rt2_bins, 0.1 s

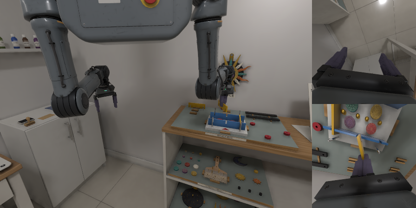R 365 -519 115, 1 0 -100, 8 100 0, 5. L 359 200 148, 0 0 -100, -50 87 0, 94. Base. Camera -509 -29 456, 94 -7 -33, -9 -100 -4

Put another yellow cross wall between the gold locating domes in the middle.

0 110 132 127 127 128 108 255 128 128 128 128 128 128 0 128 128 128
